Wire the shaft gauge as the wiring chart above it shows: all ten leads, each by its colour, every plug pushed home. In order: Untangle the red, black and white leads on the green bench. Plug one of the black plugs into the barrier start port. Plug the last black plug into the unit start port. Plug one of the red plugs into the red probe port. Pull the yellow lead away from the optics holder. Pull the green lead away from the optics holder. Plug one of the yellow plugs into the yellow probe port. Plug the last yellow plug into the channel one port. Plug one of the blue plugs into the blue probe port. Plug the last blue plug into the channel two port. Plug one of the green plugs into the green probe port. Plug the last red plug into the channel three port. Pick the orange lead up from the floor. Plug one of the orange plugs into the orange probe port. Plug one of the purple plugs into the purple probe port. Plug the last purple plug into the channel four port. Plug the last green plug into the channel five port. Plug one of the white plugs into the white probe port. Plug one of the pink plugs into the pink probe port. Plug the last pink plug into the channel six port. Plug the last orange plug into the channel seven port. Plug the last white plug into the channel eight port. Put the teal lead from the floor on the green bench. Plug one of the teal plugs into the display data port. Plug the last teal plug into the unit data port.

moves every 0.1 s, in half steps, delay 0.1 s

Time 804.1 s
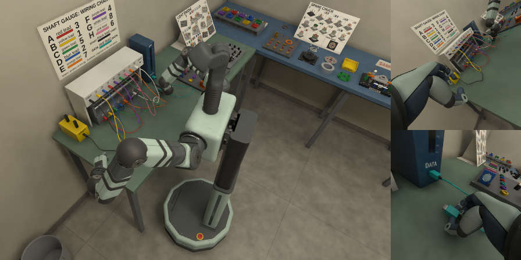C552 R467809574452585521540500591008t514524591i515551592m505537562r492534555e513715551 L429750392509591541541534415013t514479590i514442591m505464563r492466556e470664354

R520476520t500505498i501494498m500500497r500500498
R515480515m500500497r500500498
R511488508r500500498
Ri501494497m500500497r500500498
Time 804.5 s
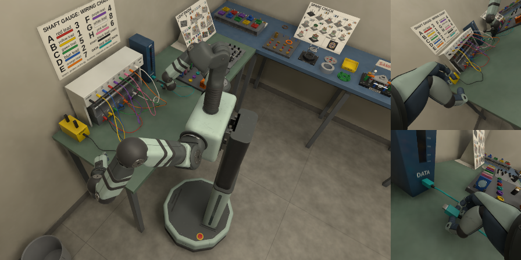C552 R471804579451585521540500591006t514525590i515551592m505537558r492534552e520711554 L429750392509591541541534415013t514479590i514442591m505464563r492466556e470664354

R502498500
Rm500500498r500500498
R502494500t501505498m500500498
R504476499500502498500t501506497i502493496m500500498r500501498
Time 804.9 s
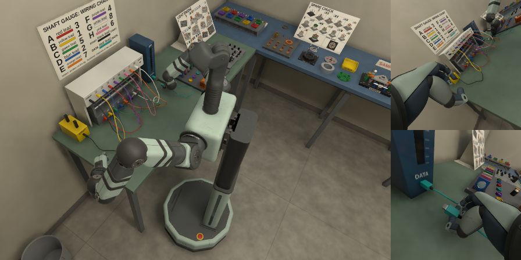C552 R471804579451585521540500591006t514525590i515551592m505537555r492534550e520711554 L429750392509591541541534415013t514479590i514442591m505464563r492466556e470664354

R509450498499504494500m500501498
R511422494496506491500i501493496r500501499
R512402492496508491500t500507497i500492496r500501499e510432492
R506390489496508489500t501508497i501491495e492410476
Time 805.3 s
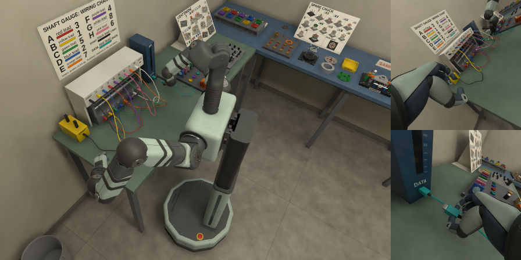C552 R473795579455587521542500591007t515525590i516551592m505538553r492535548e522706555 L429750392509591541541534415013t514479590i514442591m505464563r492466556e470664354

R498388487496508487500t501510496i502489494e479398461
R485388483494510487500t501512495i503488493e472396448
R476392479494510489500t501513494i503487492e462398432
R463406470494510489500t501515493i501486491e449410419
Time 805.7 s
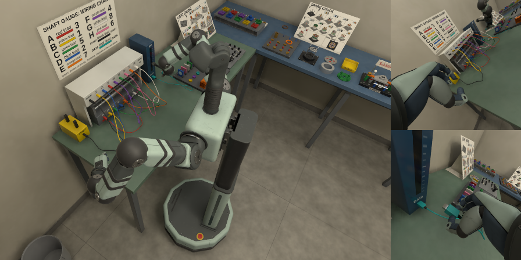C552 R472770575464591520549499587006t515525590i519550592m505538553r492536547e519681544 L429750392509591541541534415013t514479590i514442591m505464563r492466556e470664354

R450424464494510487500t502513494i499487492e434430408
R436454461496508489500t502511495i502488494e420462407
R425476465496506491500t501507497i501493496m500500499r500501499e416488410
R428492482497504493500e424508430
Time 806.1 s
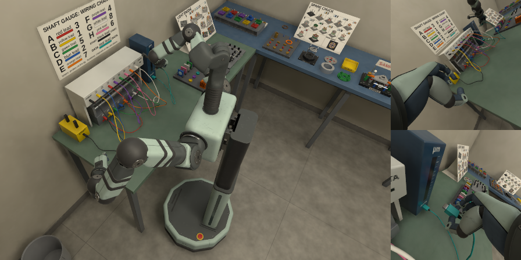C552 R463757569472594520553498584007t515525590i516550592m505538553r492536547e509671530 L429750392509591541541534415013t514479590i514442591m505464563r492466556e470664354

R438498504497502495500i499493496e441524458
R456500518t501509496i501491495
R472500519t501510495i501489494
R487498514t501509496i501491495
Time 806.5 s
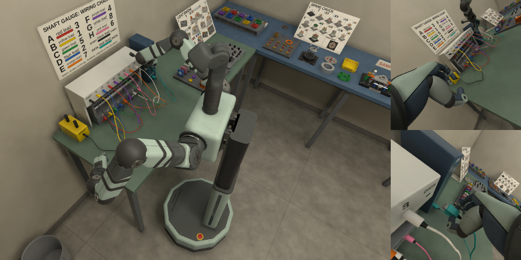C552 R449756568476595518555498583007t515525590i515551592m505538552r492537546e496675519 L429750392509591541541534415013t514479590i514442591m505464563r492466556e470664354

R499498506502500502500t500506497i501493496
hold
hold
hold
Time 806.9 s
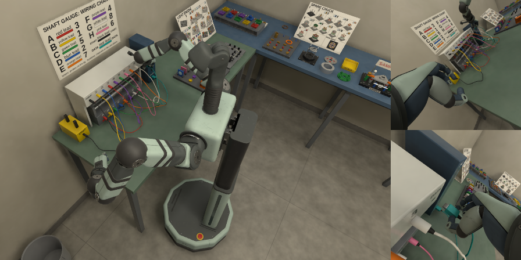C552 R447756569475595519555498583007t515525590i515551592m505538552r492537546e496676519 L429750392509591541541534415013t514479590i514442591m505464563r492466556e470664354

R502500500
hold
hold
hold
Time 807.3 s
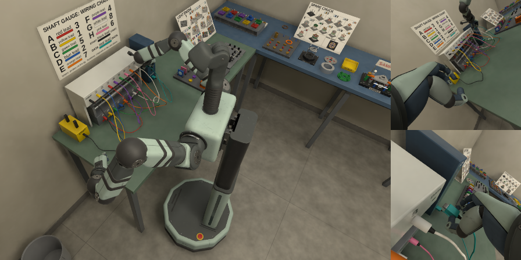C552 R447756569475595519555498583007t515525590i515551592m505538552r492537546e496676519 L429750392509591541541534415013t514479590i514442591m505464563r492466556e470664354

hold
hold
hold
hold
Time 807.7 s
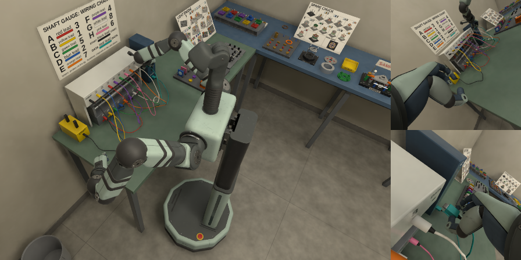C552 R447756569475595519555498583007t515525590i515551592m505538552r492537546e496676519 L429750392509591541541534415013t514479590i514442591m505464563r492466556e470664354

hold
hold
hold
hold
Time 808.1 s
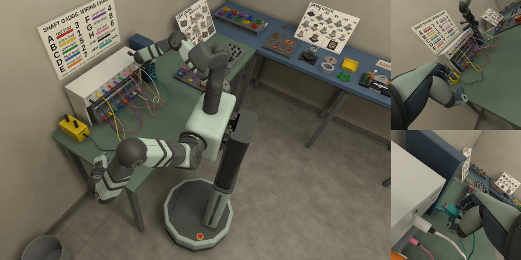C552 R447756569475595519555498583007t515525590i515551592m505538552r492537546e496676519 L429750392509591541541534415013t514479590i514442591m505464563r492466556e470664354

hold
hold
R502498502498496498500
R499498506499490496500
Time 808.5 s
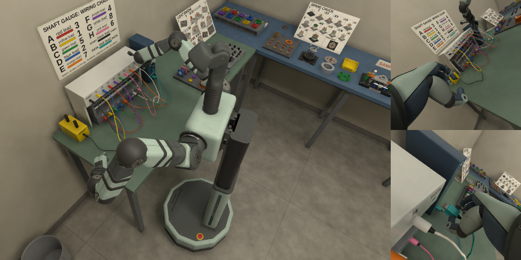C552 R447756569475595519555498584007t515525590i515551592m505538552r492537546e496676519 L429750392509591541541534415013t514479590i514442591m505464563r492466556e470664354

R495498505499488496500
R495500505499488496500
hold
R502498502
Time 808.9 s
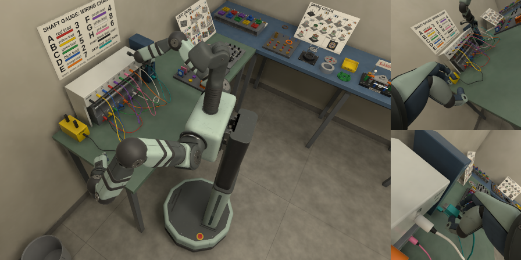C552 R446756570478596516548497588007t515525590i515551592m505538552r492537546e496676519 L429750392509591541541534415013t514479590i514442591m505464563r492466556e470664354

hold
hold
hold
R493498507
R484498511
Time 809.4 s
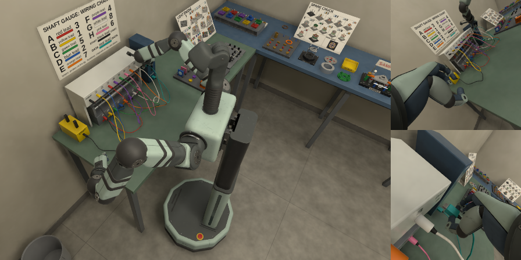C552 R446755570477596516548497588007t515525590i515551592m505538552r492537546e495676519 L429750392509591541541534415013t514479590i514442591m505464563r492466556e470664354

R482498511t500507497i502492496m500500501
R488500510
R495500507495500503500
R501500504491500506500
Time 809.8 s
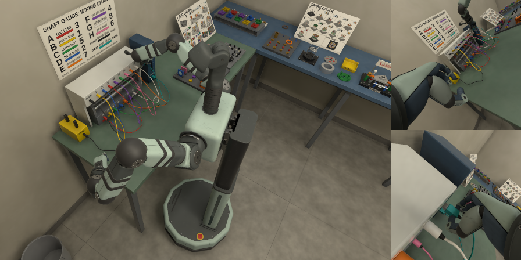C552 R442755572478596516548497588007t515525590i516551592m505538553r492537546e493679519 L429750392509591541541534415013t514479590i514442591m505464563r492466556e470664354

R502498502502500498500t500509497i501490495
R500498502518500489500t500510496i501489494
R496500499518500489500t501509496
Rt501507497i502492496
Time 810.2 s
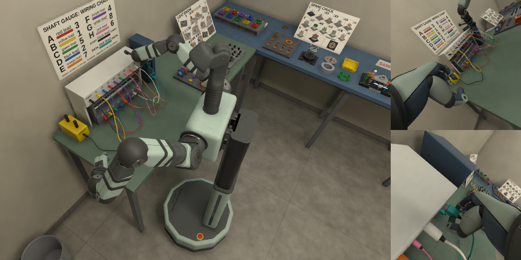C552 R442755573480596520548491587007t514525590i515551592m505538553r492537546e490681516 L429750392509591541541534415013t514479590i514442591m505464563r492466556e470664354

R500498502495500503500t501508496i502490495
R500498502488498508500t501510496i502489494
Rt501512495i502487493
R499498504495500503500t502514493i503486491
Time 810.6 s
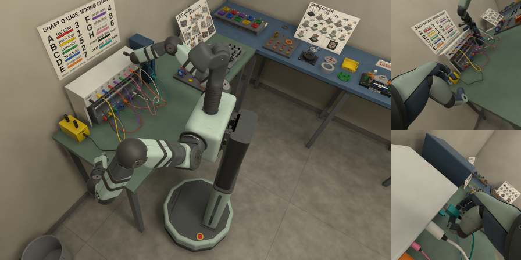C552 R442755573478596518548495588007t514525590i515551592m505538553r492537546e492680518 L429750392509591541541534415013t514479590i514442591m505464563r492466556e470664354

R500500502t502515492i503485490
Rt503516492i504484490
Ri503484490
Rt502516492
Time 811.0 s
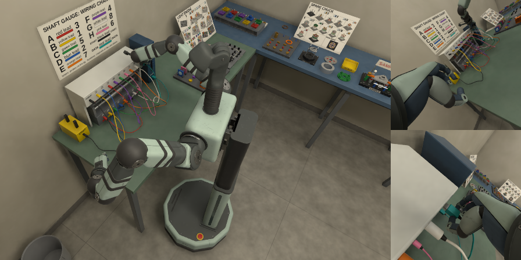C552 R442755572478596517548496588006t514525590i515551592m505538553r492537546e492680518 L429750392509591541541534415013t514479590i514442591m505464563r492466556e470664354

R502498500
R507498497
R511498496
R515498495t501514493i503486491
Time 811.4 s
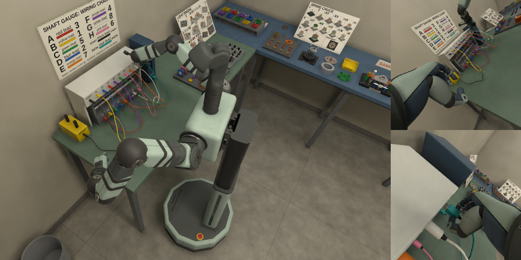C552 R442755572478596517548496588006t514525590i515551592m505538553r492537546e492679518 L429750392509591541541534415013t514479590i514442591m505464563r492466556e470664354

R515498495t501509496i502490495m500500499
Rt500507497i501492496
R504498499
hold
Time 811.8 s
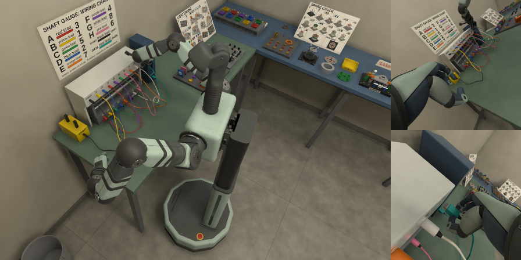C552 R444755571478596516548496588007t515525590i515551592m505538552r492537546e494677519 L429750392509591541541534415013t514479590i514442591m505464563r492466556e470664354

hold
hold
R501500504499502494500
R499500506498504489500
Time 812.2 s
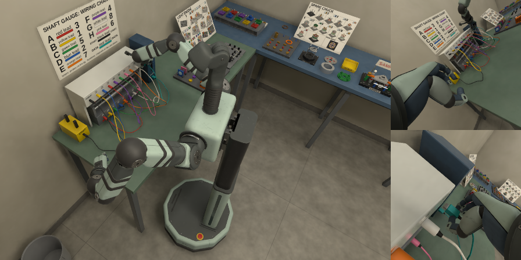C552 R443755571478596516548496588007t514525590i515551592m505538552r492537546e493678518 L429750392509591541541534415013t514479590i514442591m505464563r492466556e470664354

R495500505
R493498505
R497500506493500503500
R499498506491500504500
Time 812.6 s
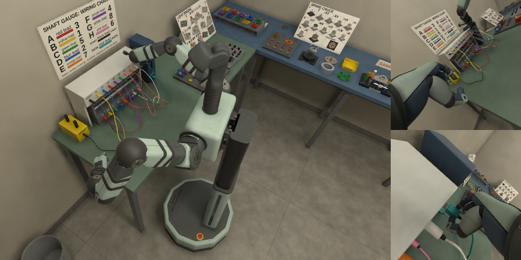C552 R442755572483597516549495587007t514525590i515551592m505538552r492537546e491681517 L429750392509591541541534415013t514479590i514442591m505464563r492466556e470664354

R501498504502500498500
R500500502518500489500t502509496i502490494m500500501
R496502501518500489500t502510495i502489493
Rt502509496i502490494
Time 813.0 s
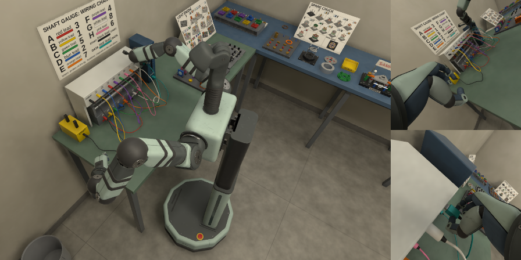C552 R442755573486597520549489587007t514525590i515551592m505538552r492537546e487684514 L429750392509591541541534415013t514479590i514442591m505464563r492466556e470664354

R500496502495500503500t502510496i503489494
R499498504488500508500t502512495i503487493
R499498504491500506500t502513494i502486492
Rt503515493i500484490
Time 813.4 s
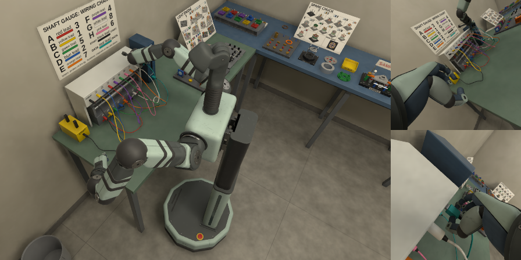C552 R442755573485597517550493586006t513525590i519551592m505538553r492537546e489683515 L429750392509591541541534415013t514479590i514442591m505464563r492466556e470664354

Rt504516492i500484489
hold
Ri503484490
hold
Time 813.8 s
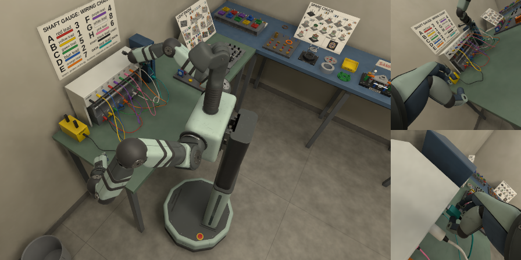C552 R441755573484597517550493587006t513526590i516551592m505538553r492537546e489683515 L429750392509591541541534415013t514479590i514442591m505464563r492466556e470664354

R502498500
R507498497
R511498494500500502500
R516500493t503512495i503487492
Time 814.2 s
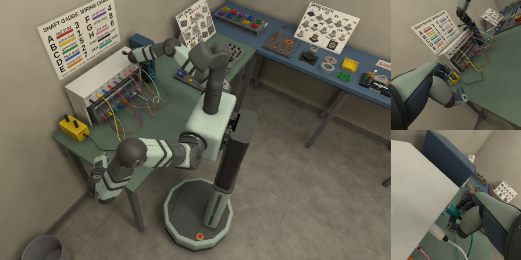C552 R442755573484597517549493587006t514526590i515550592m505538553r492537546e489682515 L429750392509591541541534415013t514479590i514442591m505464563r492466556e470664354

R513498494t502507497i502491495m500500499
Rt501506498i501492496
hold
hold
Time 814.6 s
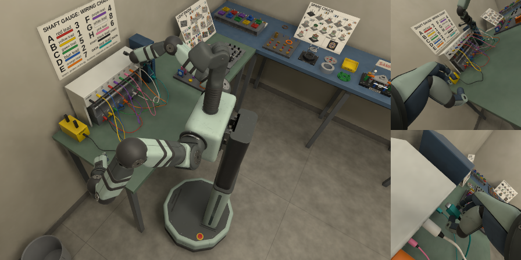C552 R443755571483597516549494587006t515525590i515551592m505538552r492537546e491680516 L429750392509591541541534415013t514479590i514442591m505464563r492466556e470664354

hold
hold
R506500501
hold
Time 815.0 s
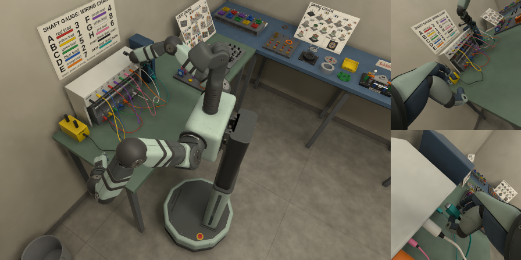C552 R443755571484597516549494587007t515525590i515551592m505538552r492537546e491680516 L429750392509591541541534415013t514479590i514442591m505464563r492466556e470664354

hold
hold
R503500505494494487500
R500500508488490477500
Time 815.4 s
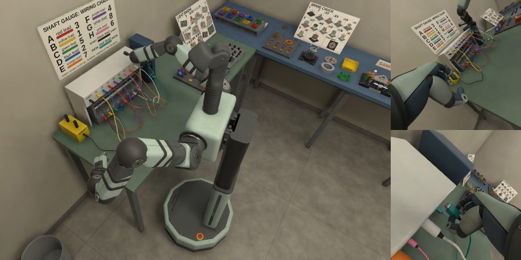C552 R444755572486598515548493587007t515525590i515551592m505538552r492537546e490681516 L429750392509591541541534415013t514479590i514442591m505464563r492466556e470664354

R496500509491492482500
R493500507495496493500
R497498506493498503500
R501498504491500506500
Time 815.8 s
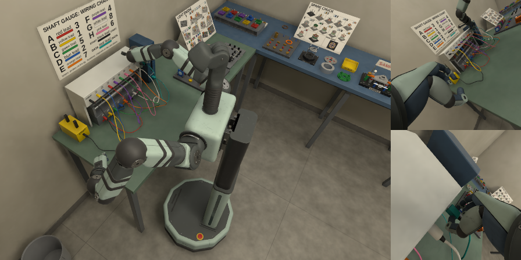C552 R442756573494599510544494590007t515525590i515551592m505538552r492537546e487684514 L429750392509591541541534415013t514479590i514442591m505464563r492466556e470664354

R504498503502500500500
R502500502518500489500
R498500500518500489500
hold
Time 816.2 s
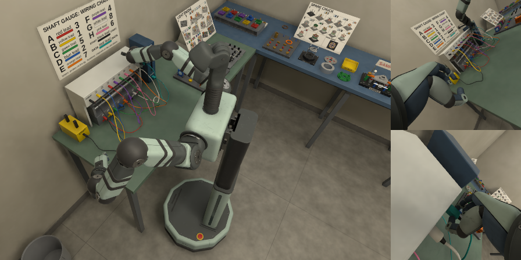C552 R442756574497599515544488589007t514525591i515551592m505538552r492537546e486686513 L429750392509591541541534415013t514479590i514442591m505464563r492466556e470664354

R500498502495500503500t501508497i502492495m500500501
R504500503488500508500t501510496i502490494
Rt501511495i502488493
Rt502513494i503487492
